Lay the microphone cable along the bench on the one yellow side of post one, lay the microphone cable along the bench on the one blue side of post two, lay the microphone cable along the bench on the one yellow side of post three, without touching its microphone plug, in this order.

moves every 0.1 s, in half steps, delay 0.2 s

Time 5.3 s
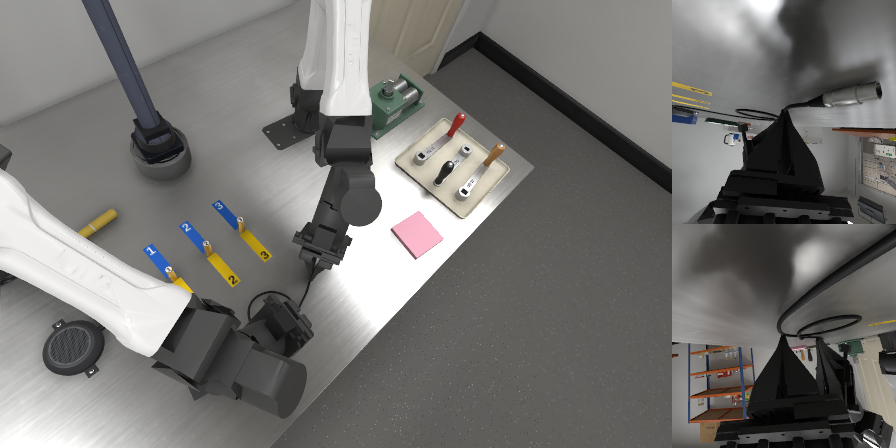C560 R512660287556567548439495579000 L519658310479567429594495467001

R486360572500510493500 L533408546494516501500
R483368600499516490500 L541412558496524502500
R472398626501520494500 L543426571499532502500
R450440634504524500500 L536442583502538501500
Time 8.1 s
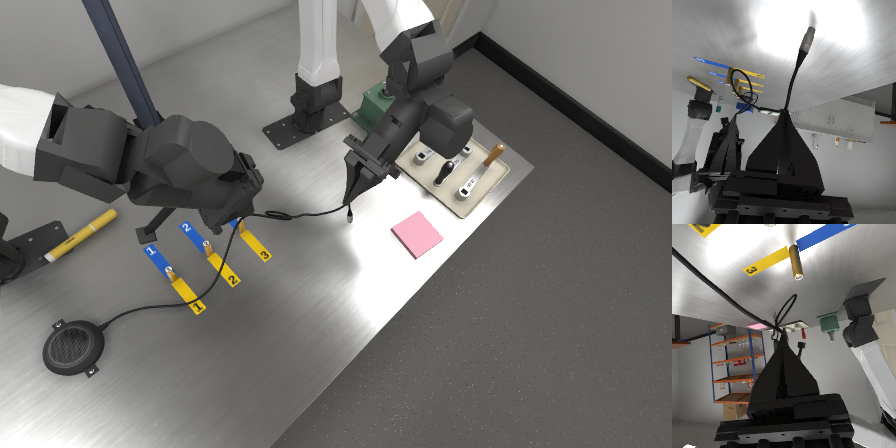C560 R494634329566564539454493589000 L532638337453566441576496435001

hold
hold
hold
hold
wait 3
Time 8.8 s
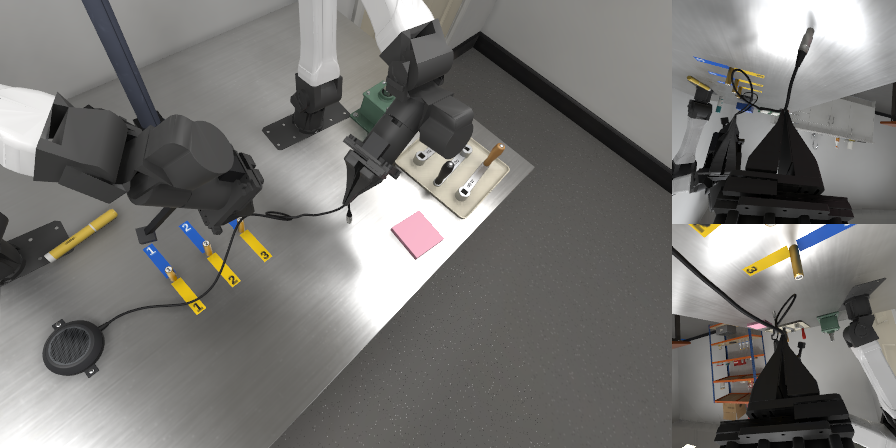C560 R494634329566564539454493589000 L532638337453566441576496435001

hold
hold
hold
hold
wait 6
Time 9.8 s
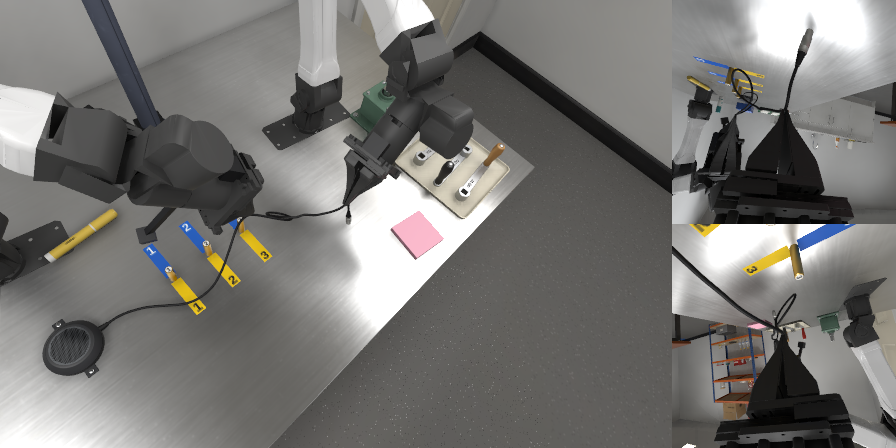C560 R494634329566564539454494589000 L532638337453566441576496435001

hold
hold
hold
hold
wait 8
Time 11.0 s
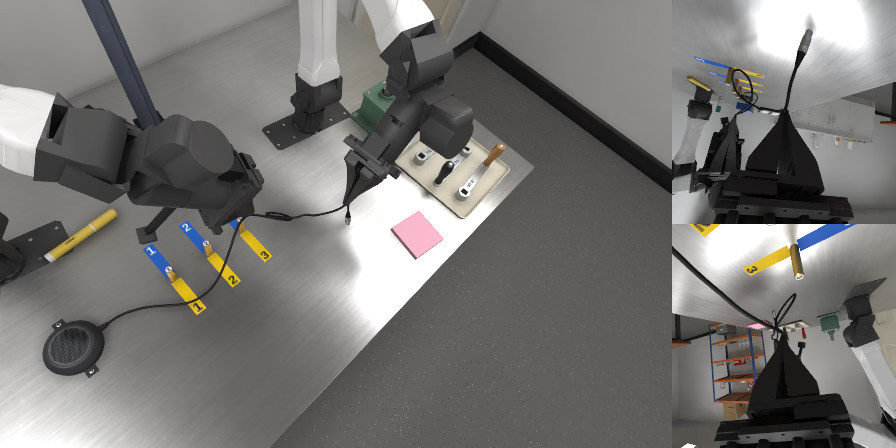C560 R494634329566564539454494589000 L532638337453566441576496435001

hold
R492496505 L500492496
R484492518501506498500 L492490505496508502500
R471488536501510498500 L483490516496514502500
R452488559501518498500 L467492531495518504500
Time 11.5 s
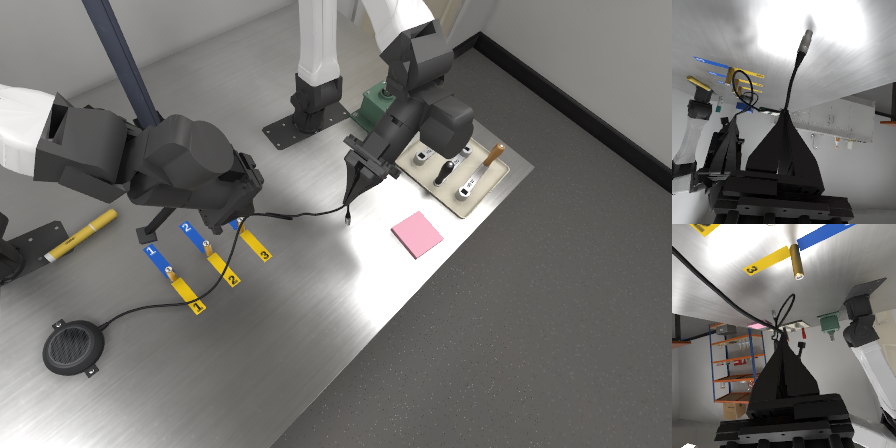C560 R494634329566564539454494589000 L532638337453566441576496435001

R437492572502526497500 L451496545495518504500
R433512574504530498500 L439500549496516502500
R441540565 L430508556
R467574550502520501500 L439514557
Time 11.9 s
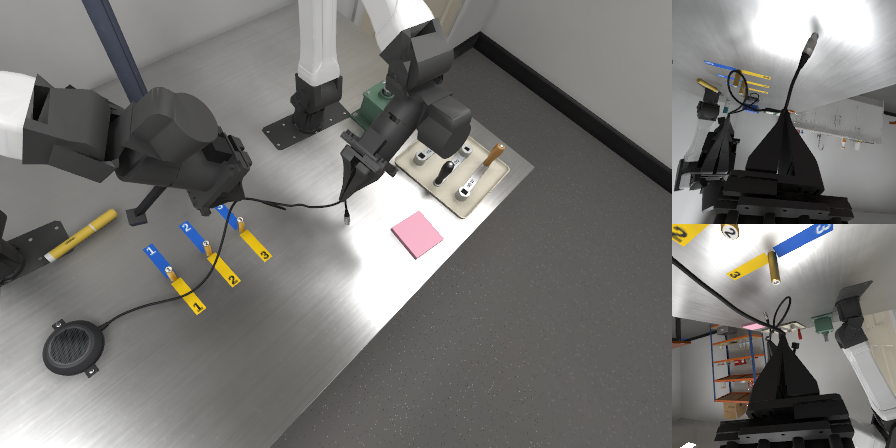C560 R488633337567564538456494589000 L530637339450565443572495431001

R494598536501508503500 L455518557501504506500
R520604529501492503500 L478520555504500509500
R539602524499478502500 L497520550
R548580518501468498500 L507518542504500509500
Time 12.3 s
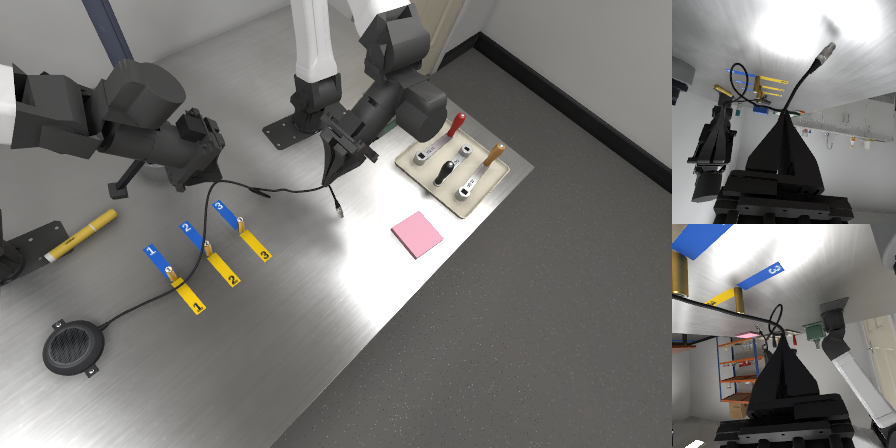C560 R479641347567566534461493592000 L522638347448565444569493428001

R554552512501462494500 L507518535
R549524509502464492500 L500516526
R544502513504468490500 L495512520
hold
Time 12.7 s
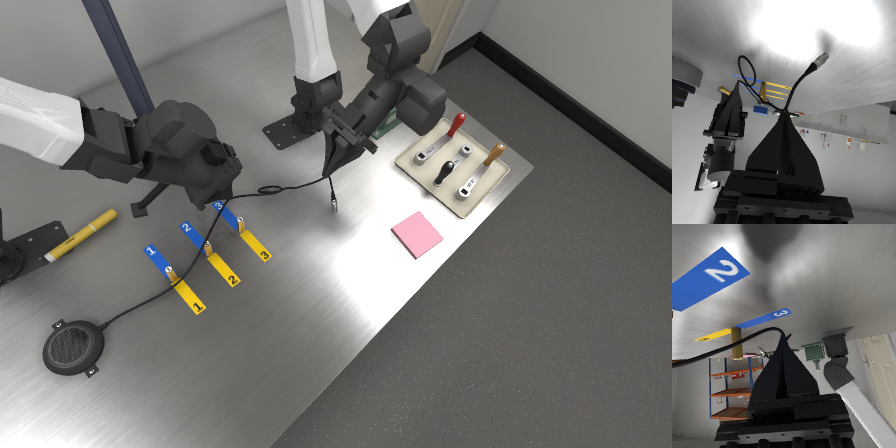C560 R482655349561570537456492589000 L523640352448565444571496430001

R528486515504482490500
hold
hold
L491504504500500507500
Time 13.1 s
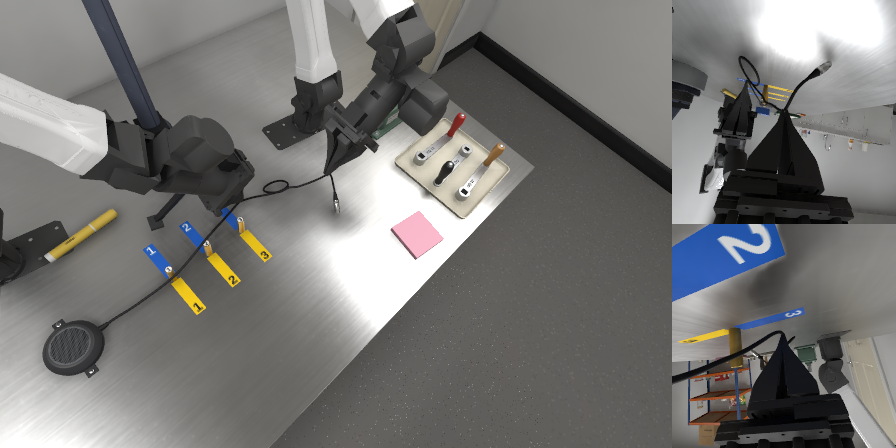C560 R487657349558568544445492583000 L524642355447565445570497428001

R511492509
R498492518503504495500
R485490528503512495500 L493504503
R477492530500516496500
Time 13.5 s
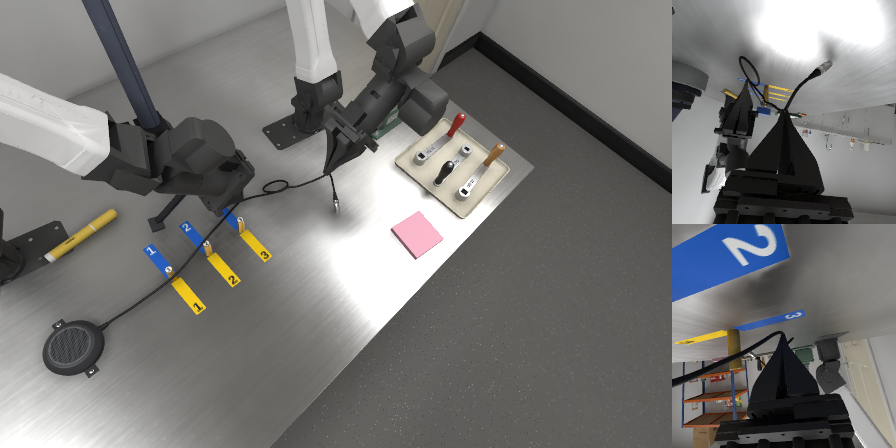C560 R487658349557568546443493582000 L524642355447565446569496428001

R469492531502518497500
R479490522
R494488506
R501490498503512495500
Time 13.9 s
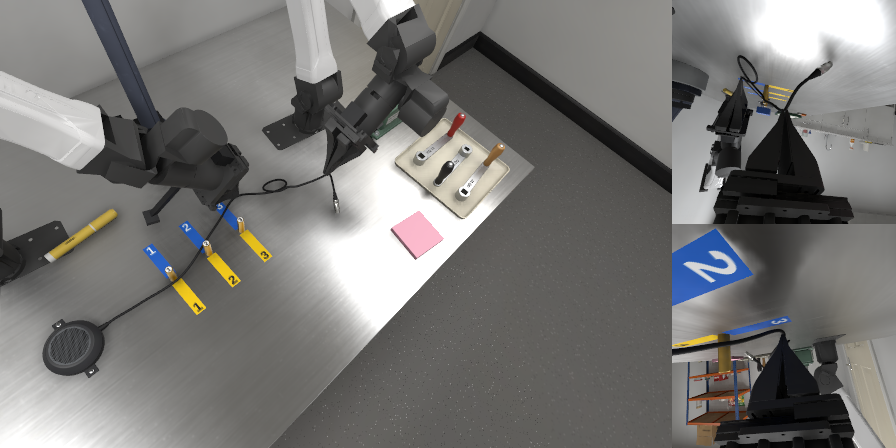C560 R483658353558569544445493583000 L524642355446565446569497428001

hold
hold
hold
R504470493503496495500 L493506507500498504500
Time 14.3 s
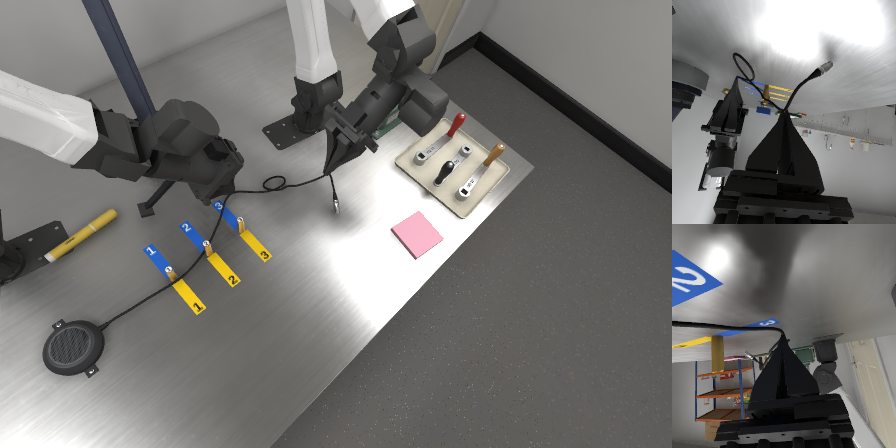C560 R482658354560569541449493586000 L524642355446565446569497428001

R510450483506490494500 L493510512498498503500
R520422468507480493500 L491516518497496501500
R531404453507472493500 L492520521497496498500
R546410441505464491500 L495524520497494493500
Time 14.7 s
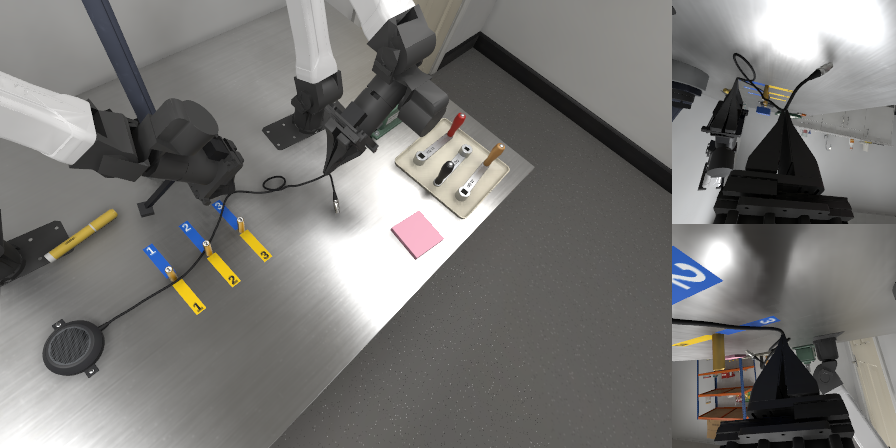C560 R483657353561568541450493586000 L524642355446564446569497428001

R551434433503458495500 L498530518498494492500
R549474432499454502500 L501536514500494488500
R545514438496454510500 L503538511503492488500
R536552454497456512500 L502538508505492489500
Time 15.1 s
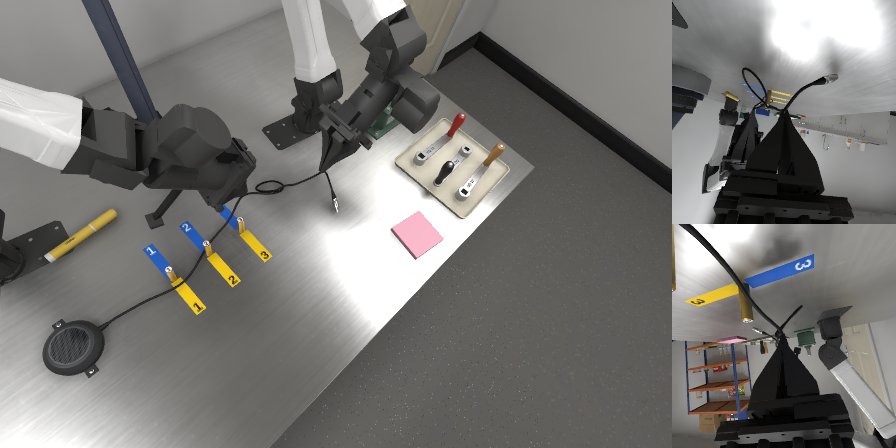C560 R490646345561564547444493582000 L522645358447565444571497430001

R525572471496462510500 L501536506
R515574483499464506500 L501532506504494493500
R511568493499466502500 L501530506
R509556496500464500500 L501526506503496495500
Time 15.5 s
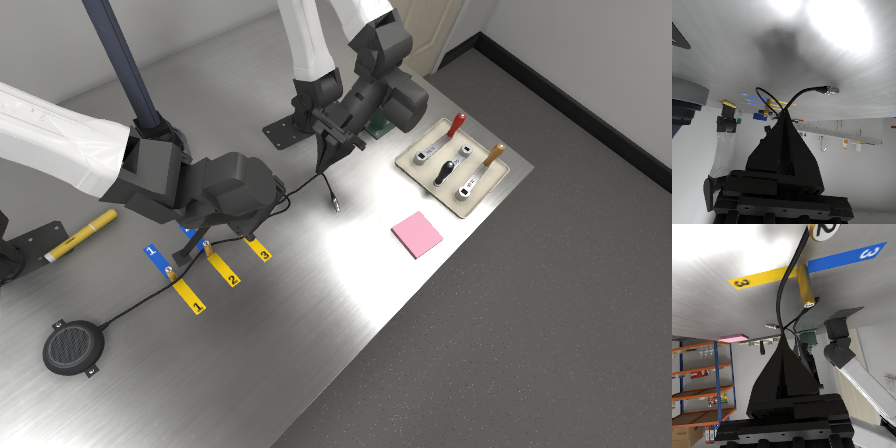C560 R500647333551566555431493572000 L521650360451567443572495431001

R505542496500460500500 L500524504
R501528494503454499500 L498524503
R495518492503448499500 L498522503
R491512492504442500500 L499522502
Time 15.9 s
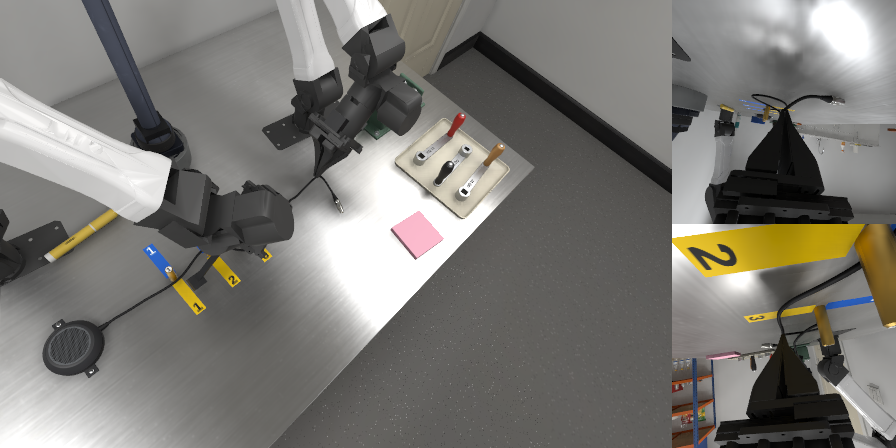C560 R500656332542568560423492563000 L521652361453568443574495432001

R484510495503440502500 L501520503
R480510497503444502500 L502516501
R477510500503450502500 L502514501
R476508501505462503500
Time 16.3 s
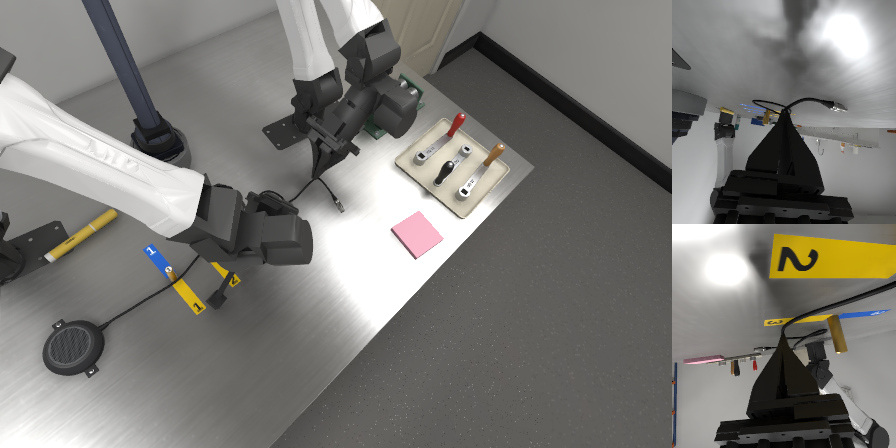C560 R502658330528568568410493543000 L520655361453568443574495433001

hold
hold
hold
hold
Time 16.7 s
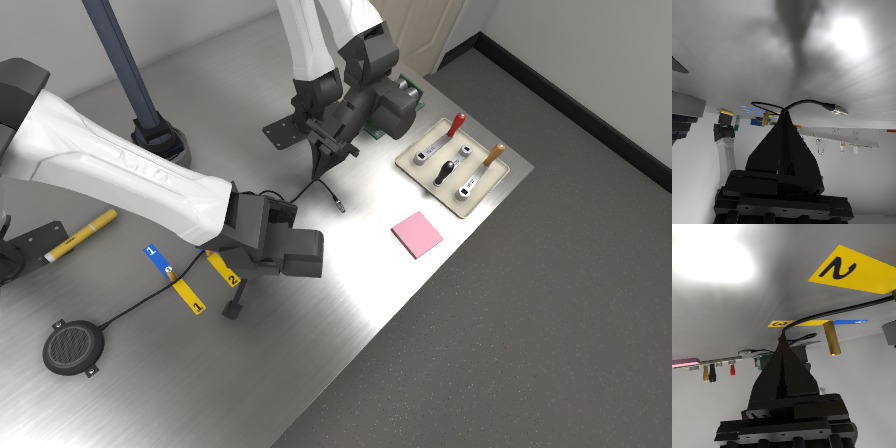C560 R501659330515567572403494525000 L520656361454568443574494433001

hold
hold
hold
hold
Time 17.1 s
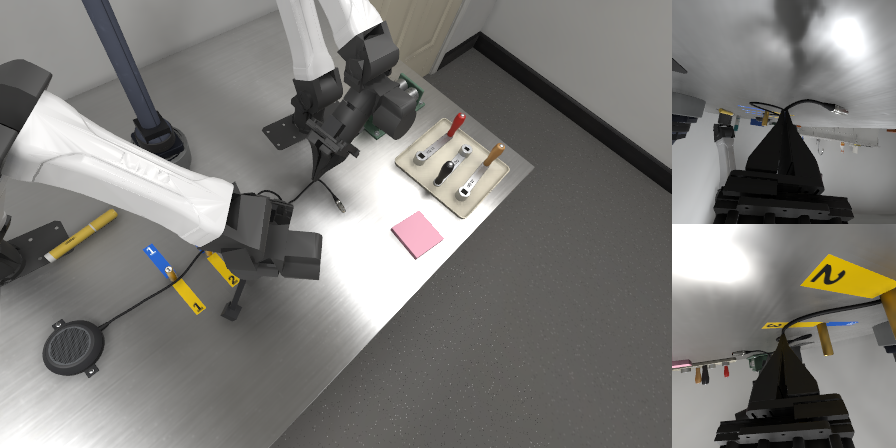C560 R499659330512567573403493522000 L520656361454568443574494433001

hold
hold
hold
hold
hold
R503506499
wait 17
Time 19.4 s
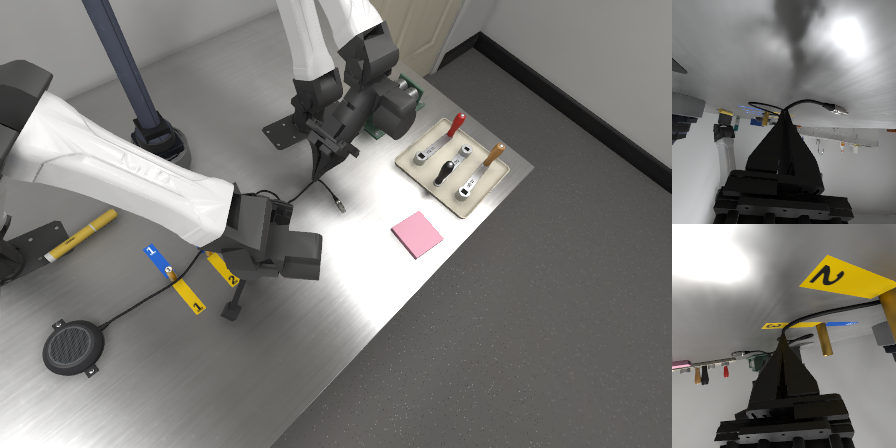C560 R499659330511567573403492522000 L520656361454568443574494433001

hold
hold
hold
R503506499502500501520 L500508504504500498512
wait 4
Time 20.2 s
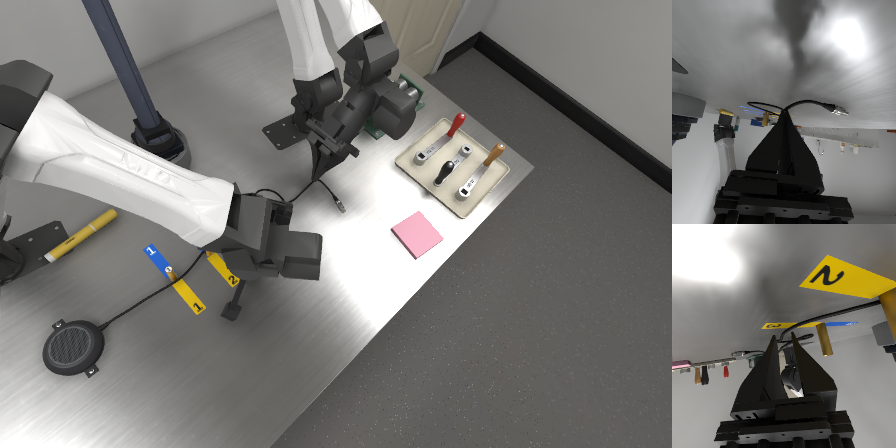C560 R499659330512567573403492522020 L520656361454568443574494433001

hold
hold
hold
R504494498 L501496503
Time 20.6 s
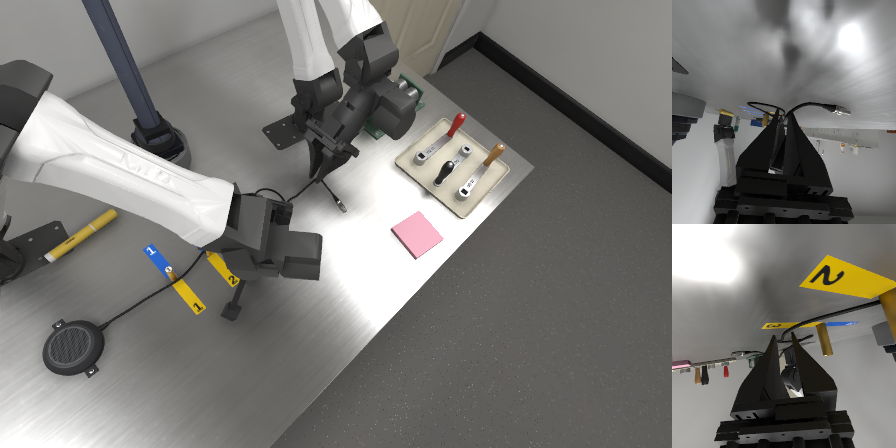C560 R499659330512567573403492522020 L520656361454568443574494433013

R507470497 L501478503
R508440495501500498510 L500456504503500499506
R511410490500500496500 L500430504
R505386477500506496519 L502410504502494501521
R493368458502514497500 L506402506502488501500
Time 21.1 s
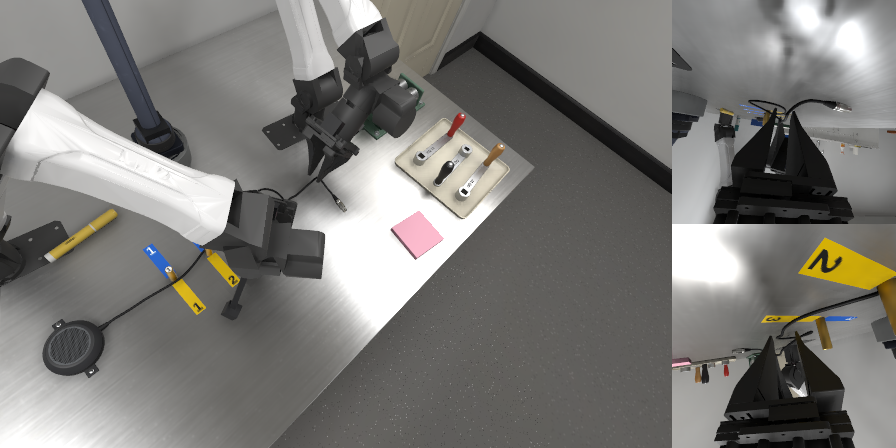C560 R500656330511567573403492522030 L520654361454568443574494433019

R482358437502524497514 L510402511504478505517
R475362423503534499500 L516404512505468508500
R468378419503538502508 L521410511504462509510
R466400425504538505500 L523422509504460509500
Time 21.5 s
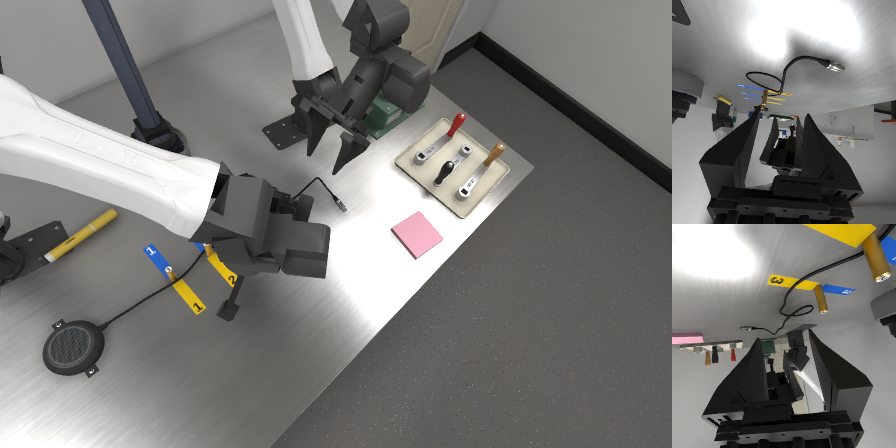C560 R501641324517567572404495528061 L523639359458568439577490436057

R468420438504532505504 L521436508504462509506
R472436450504528505500 L516448508504466509500
R479448461502522504500 L515458507505472508500
R485456474502516501500 L513470506503478507500
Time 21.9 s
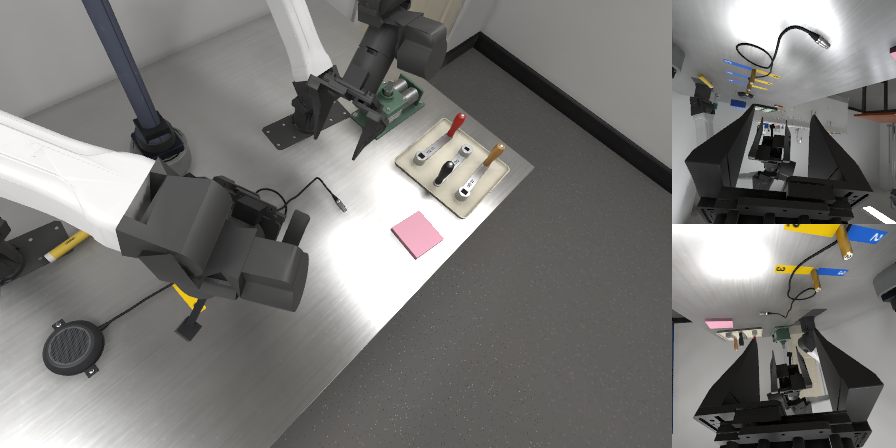C560 R497629312529567569411494544073 L527628359468566432586491450073

R491462485 L509480505504484505500
L506488506503488502500
R496472495
hold
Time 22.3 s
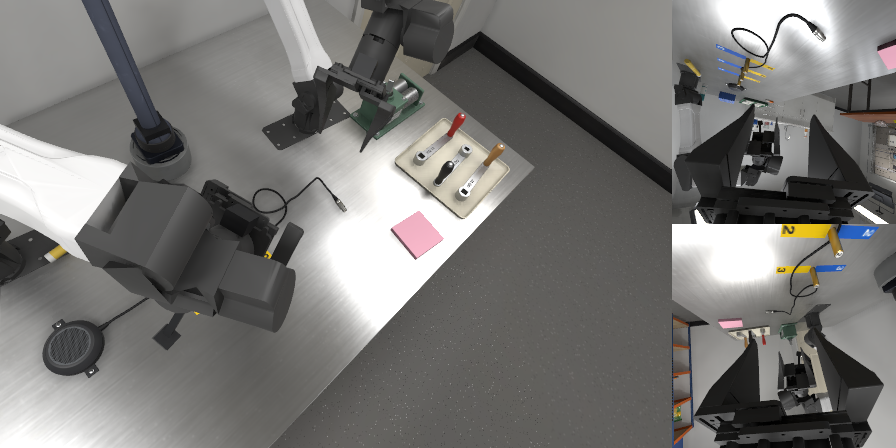C560 R495626308533567567414492550073 L529624359472566430590494458073

hold
hold
hold
hold
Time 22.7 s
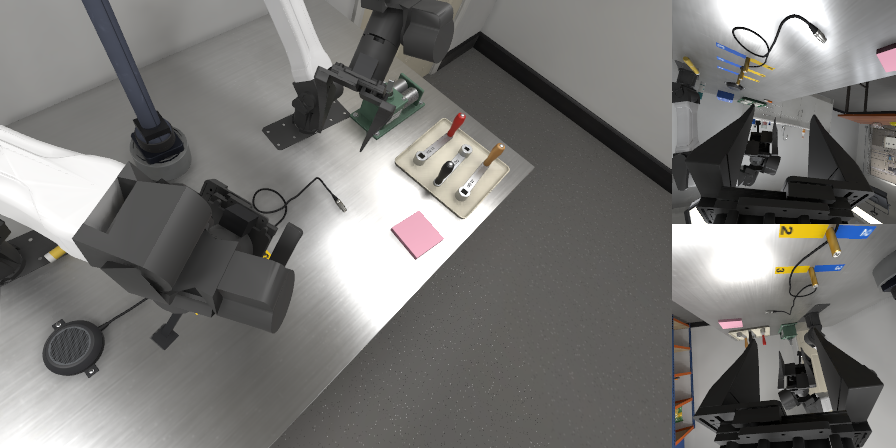C560 R495626308532567567414491551073 L528624360472566430591495460073

hold
hold
hold
hold
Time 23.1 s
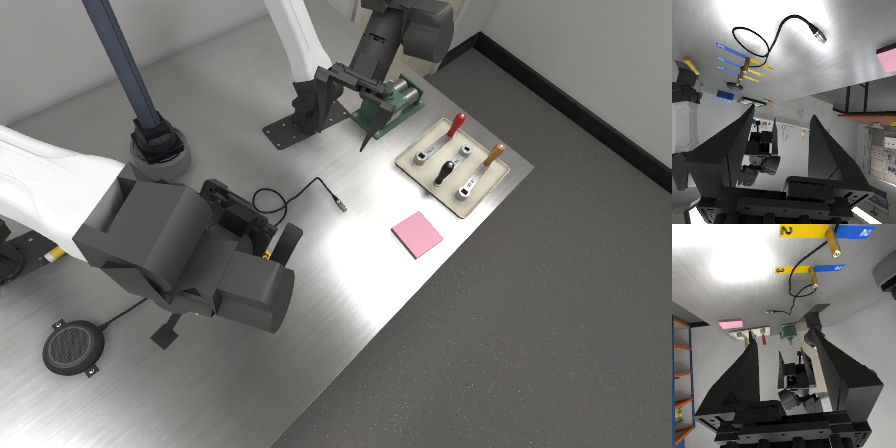C560 R495626308532567567414491551073 L528624360472566430591495460073

hold
hold
hold
hold
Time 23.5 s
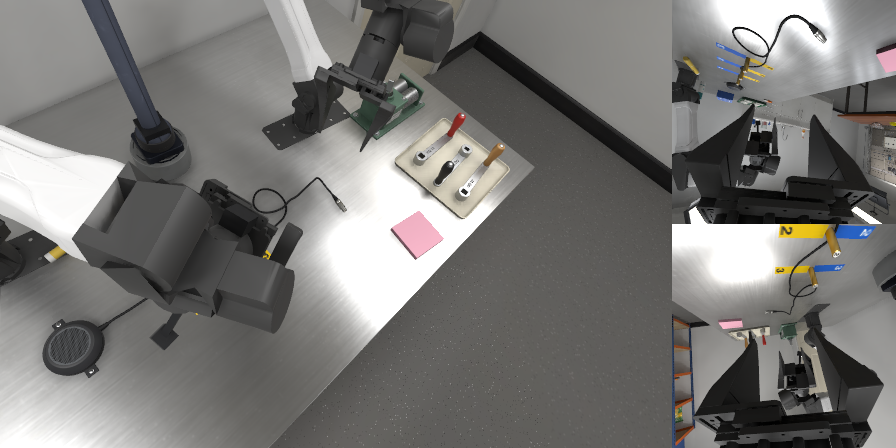C560 R495626308532567567414491551073 L528624360472566430591495460073

done
